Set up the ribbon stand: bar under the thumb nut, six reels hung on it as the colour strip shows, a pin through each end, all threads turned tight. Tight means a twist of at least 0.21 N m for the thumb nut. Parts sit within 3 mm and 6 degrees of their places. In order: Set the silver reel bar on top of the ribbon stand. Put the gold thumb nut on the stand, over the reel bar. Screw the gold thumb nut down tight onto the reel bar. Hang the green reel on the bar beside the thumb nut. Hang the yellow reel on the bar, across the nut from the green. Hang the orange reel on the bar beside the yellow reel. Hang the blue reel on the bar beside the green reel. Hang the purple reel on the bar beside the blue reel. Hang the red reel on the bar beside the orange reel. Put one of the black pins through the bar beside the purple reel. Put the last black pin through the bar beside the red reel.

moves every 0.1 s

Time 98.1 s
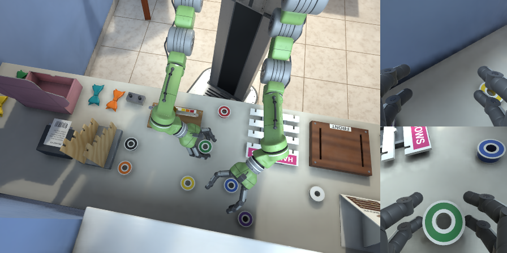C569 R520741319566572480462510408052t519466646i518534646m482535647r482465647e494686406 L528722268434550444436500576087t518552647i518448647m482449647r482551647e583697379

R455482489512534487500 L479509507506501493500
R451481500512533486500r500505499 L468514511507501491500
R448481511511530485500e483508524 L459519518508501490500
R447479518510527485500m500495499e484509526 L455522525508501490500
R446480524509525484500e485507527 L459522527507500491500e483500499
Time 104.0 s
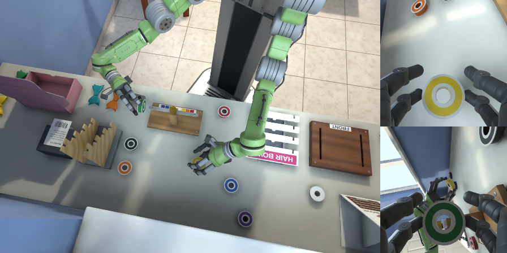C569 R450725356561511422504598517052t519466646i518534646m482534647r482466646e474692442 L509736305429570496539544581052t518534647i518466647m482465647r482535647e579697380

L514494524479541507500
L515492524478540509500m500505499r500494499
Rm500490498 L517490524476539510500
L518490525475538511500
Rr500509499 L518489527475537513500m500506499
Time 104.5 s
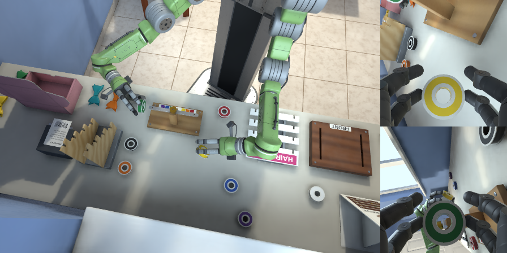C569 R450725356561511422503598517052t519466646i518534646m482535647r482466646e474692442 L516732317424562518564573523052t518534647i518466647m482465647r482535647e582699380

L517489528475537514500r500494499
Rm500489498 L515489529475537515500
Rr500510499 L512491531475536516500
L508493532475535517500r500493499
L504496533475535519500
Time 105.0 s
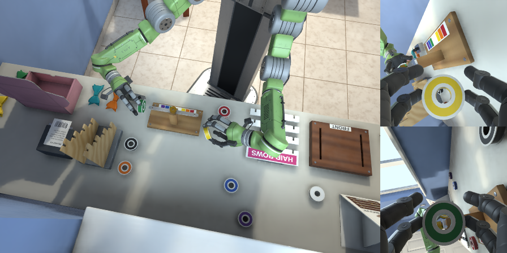C569 R450725356561511422503598517052t519466646i518534646m482534647r482465646e474692442 L524726334427554542528580447052t518534647i518466647m482465647r482535647e584699383

L500499531478532519500
L498501527482527517500
L498501520487520513500
L498501513491513508500
L499500508495507505500m500507499
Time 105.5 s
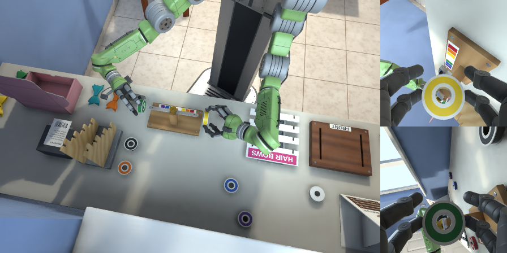C569 R450725356561511422503598517052t519466646i518534646m482534647r482465646e474692442 L523727345433550555486564425052t518534647i518466647m482465647r482535647e583699385

Rr500511499 L500500504
hold
Lr500492499
hold
R503500501 L499499501
R507500500 L495499502
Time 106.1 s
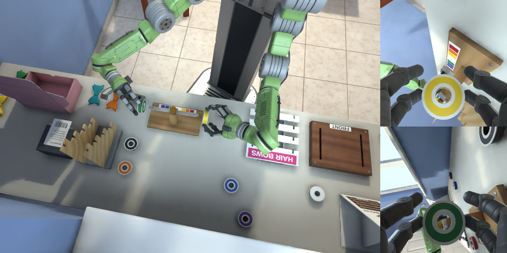C569 R450725356561511422503598517052t519466646i518534646m482534647r482466647e474692442 L523727345433549556484564425052t518534647i518466647m482465647r482535647e583699386

R514500498r500511498 L489500504
R521500497 L481500505501500500500
R528500496 L474500506
R531499495 L470500507m500508499
R532500495500500499500 L470499507
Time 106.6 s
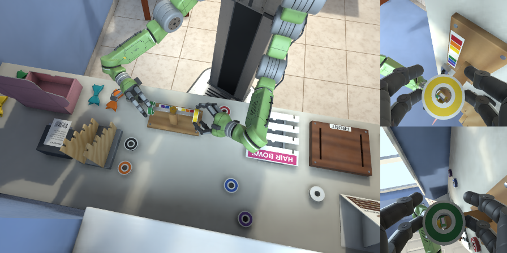C569 R461725354561512422503598517052t519466646i518534646m482534647r482466647e483695445 L512727348434549557484565425052t518534647i518466647m482465647r482535647e580702385

R531500496 L470499506
R527500496 L473500506r500492498
R522500497 L479500505
R515500498 L486500503
R509500500m500489498 L492500502r500492499
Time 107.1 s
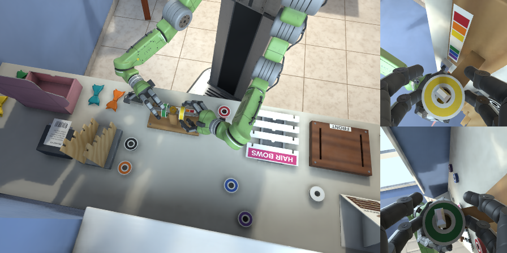C569 R473726351561512422504598518052t519466646i518534646m482534647r482466647e491696448 L500727350434549556484565425052t518534647i518466647m482465647r482534646e576703383

R505500500r500511497 L496500502
hold
Lr500491499
Rr500511498
hold
Rt500494500i500506500m500495499r500505499 Lt500506500i500494500m500503500r500497500
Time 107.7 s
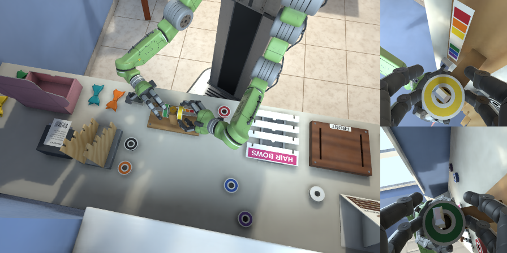C569 R474726351561511422504598517052t519466646i518534646m482534647r482466646e492696449 L498727351433549556484565425052t518534647i518466647m482465647r482534646e576703383

R501500501t500488501i500512501m500502500r500497500 L500500500t500511500i500489500m500495500r500505500
Rt500484500i500517500m500510500r500489500 L500501501t500516500i500484500m500487500r500513500
Rt500488500m500514500r500486500 L500500501t500513500i500487500m500484500r500516500
Rm500514500r500486501 Lr500513500
Rr500491500
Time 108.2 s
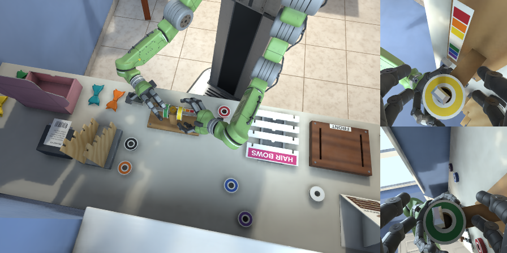C569 R475726351561511422504598517085t519449647i518551646m482548647r482451647e492696449 L498728351433549556484565425086t518551647i518449647m482450647r482550647e576703383

Rm500505500
hold
R499500501 L502500500
R496500501 L505499500
R490498503500501501500 L508497498500500499500
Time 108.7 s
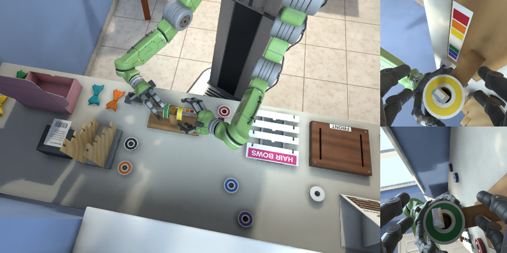C569 R473726351561511422504598517086t519449647i518551646m482551647r482449646e492696448 L499728350433549556484565425087t518552647i518449647m482449647r482551647e576703383

R484497505501501502500 L511494495501499498500
R475494509503502505500 L509485489503495496500
R466491513505504508500 L505476483506491494500
R458485517507506512500 L496468477510485490500
R453482520509506515500 L487465474513480486500
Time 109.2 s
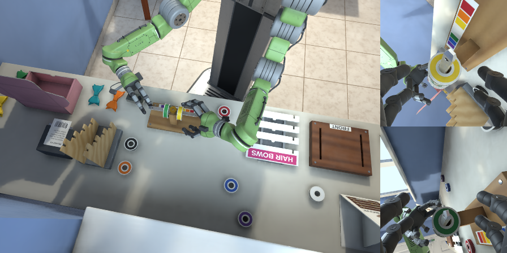C569 R456722357553526419492596525086t519449647i518551646m482552647r482449646e488694449 L500717342431552550505573432087t518552647i518449647m482449647r482551647e576699380

R450479522511506518500 L477467475517474484500
R449478522511506519500 L469474477520470483500
R450477523511506520500 L464485482523467483500
R451476523511506521500 L461494486525465484500
R452475525511506522500 L461501489526463486500
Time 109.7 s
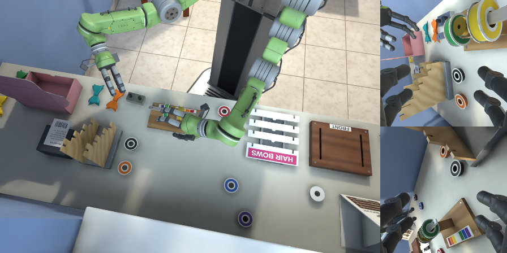C569 R429712370530556423465582546086t519449647i518551646m482552647r482449646e481686450 L482708331425558531555581482087t518552647i518449647m482449647r482551647e569693374

R453474527511506523500 L461506492526463487500
R455474529511506523500 L463508493526462489500
R456475530511506523500 L465510494527461490500
R456475532511506523500 L468510494527461491500
R457476533511506523500 L470509494527461493500
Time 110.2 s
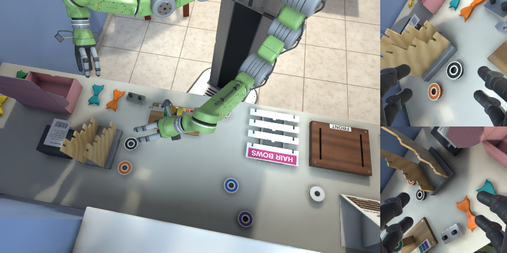C569 R407701384499574433445555562086t519449647i518551646m482552647r482449646e476680450 L465712327423563511559562552087t518552647i518449647m482449647r482551647e563691376

R458476534511507523500 L474508494527460494500
R459476534511507522500 L477507495527459495500
R459476535511508522500 L480505496526459496500
R459477534511508521500 L483505497525460497500
R464479530510508519500 L487505499522464498500
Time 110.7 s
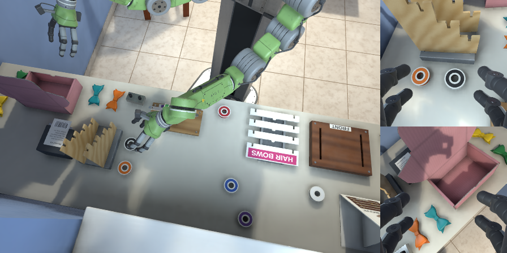C569 R381687405458578453440515579086t519449647i518551646m482552647r482449646e472678452 L452716323431571488500516599087t518552647i518449647m482449647r482551647e556686378

R470482524509508516500 L490504500517469499500
R480487516506506511500 L494504500512477499500
R488492510504504507500e495504498 L497502501508486500500
R495496504e496504498 L499500501504493500500
R500498501
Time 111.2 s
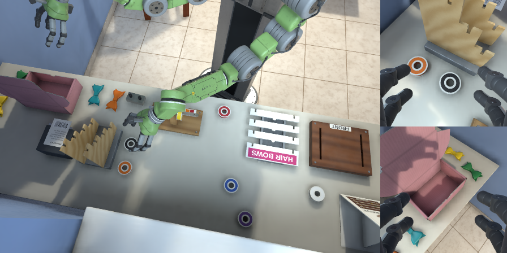C569 R372683412444575463445500584086t519449647i518551646m482552647r482449646e469679451 L449718323436575481471500596087t518552647i518449647m482449647r482551647e552685379

hold
R502499500
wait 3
R502499499 L502499499
Le502490501
R502499500e499501499 L502499500e501490500
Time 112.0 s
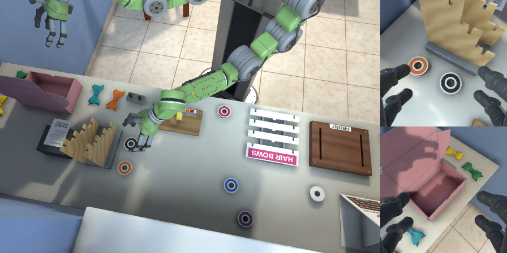C569 R372683411444575463445500584086t519449647i518551646m482552647r482449646e469679451 L449718323436575480471500596087t518552647i518449647m482449647r482551647e552684379

Re499502500
hold
B500503503
B500512514
B499526529
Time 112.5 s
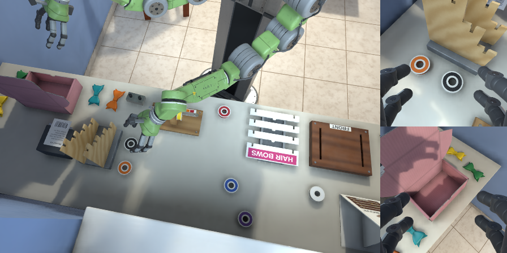C569 R373683410445575463445500583086t519449647i518551646m482552647r482449646e470680449 L450718322437575480470500595087t518552647i518449647m482449647r482551647e554682378

B497540545
B496552558
L507499498 B495560568
B495563572
B495562571
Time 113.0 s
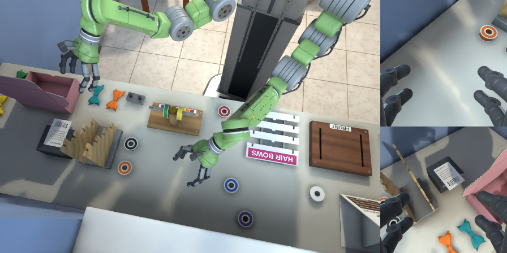C569 R412682357454574452428500569086t519449647i518551646m482552647r482449646e496680418 L506718288442575467450500587087t518552647i518449647m482449647r482551647e593682367

B495558566
B496550557
B497538545
B498525529
B499511513
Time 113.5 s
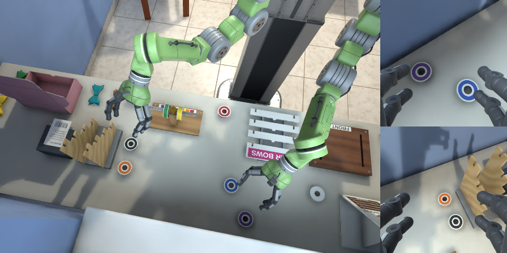C569 R453682320463574444416499555086t519449647i518551646m482552647r482449646e524680396 L559718271449574457435499576087t518552647i518449647m482449647r482551647e629682364

hold
hold
hold
hold
hold
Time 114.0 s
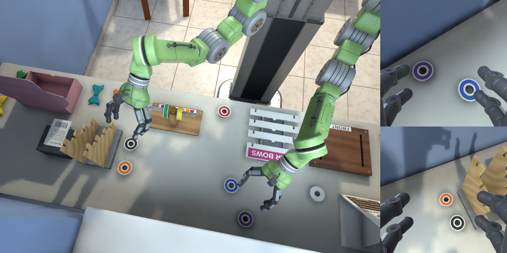C569 R451683320464575444416501554086t519449647i518551646m482552647r482449646e524680395 L557718271450575456434500576087t518552647i518449647m482449647r482551647e629682364

hold
hold
hold
hold
hold
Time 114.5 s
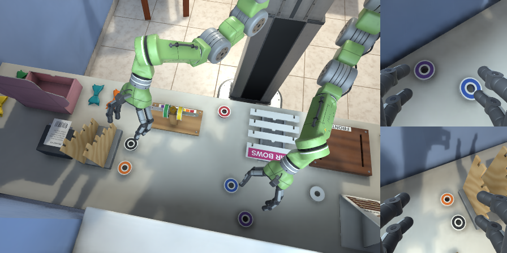C569 R452683320464575444416500554086t519449647i518551646m482552647r482449646e524680395 L558718270450575456434500575087t518552647i518449647m482449647r482551647e629682364

R501503499500502500500 L498504503500501500500
R500510497500504501500 L494510507500503500500
R496521492500508501500 L485520512500507500500
R492532489499512502500 L477528517500510500500
R488543484499516503500 L473534520500511500500
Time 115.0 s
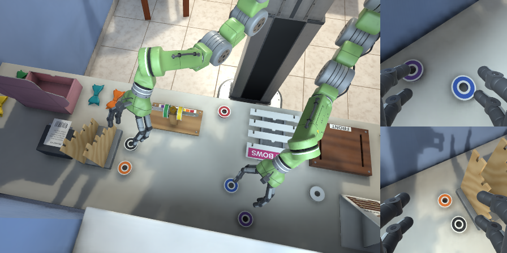C569 R450691317457574448422500563086t519449647i518551646m482552647r482449646e526683394 L552726275446575461441500581087t518552647i518449647m482449647r482551647e628684364

R487551482499518503500 L474533519500510501500
R487553480498519504500 L480524515500508501500
R487554481497520505500 L489514509499505501500
R487553481496520506500 L496506505499503501500
R488552481495519506500
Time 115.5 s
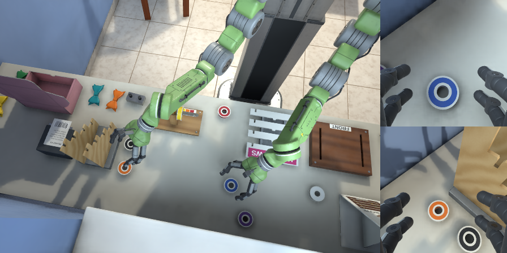C569 R442716308440570462445498584086t519449647i518551646m482552647r482449646e529691388 L543737281442574467451500587087t518552647i518449647m482449647r482551647e625687365

R490545483496516505500 L501499501
R491538486496513504500
R494526491497509504500
R497516495498505503500
R499505498
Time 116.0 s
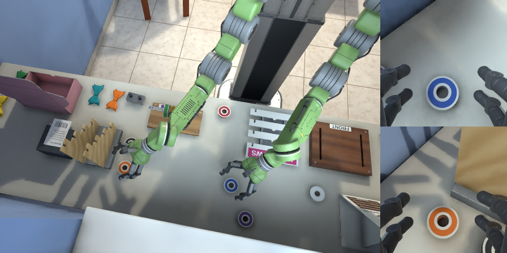C569 R437736301427564474466499594086t519449647i518551646m482552647r482449646e527692380 L543738281441574468452500588087t518552647i518449647m482449647r482551647e625687365

R500500500499501500500
hold
R501499501
Rt500505500i500496500m500498500r500503500 Lt500496500i500502500m500502500r500497500
R500502500t500510500i500491500m500492500r500509500 L499502500t500490500i500508500m500508500r500492500
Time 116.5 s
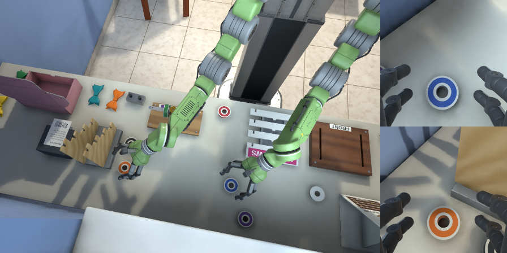C569 R436737301427563475468500595082t519451647i518550646m482551647r482450646e527692380 L543737281441574468452500588085t518550647i518449647m482449647r482550647e625687365

R499505500t500513500i500487500m500488500r500513500 L498506499t500487500i500511500m500511500r500488500
R497511499t500509500i500487500m500488500r500513500 L498511498i500512500m500512500r500488500
R496516499i500495500m500489500r500506500 L498516498501500500500i500511500m500511500r500489500
R497516499t500503500i500495500m500495500r500505500 L498517498t500497500i500505500m500505500r500495500
R500515500t500504500i500496500m500495500r500504500 L499515499t500496500i500505500m500505500r500496500
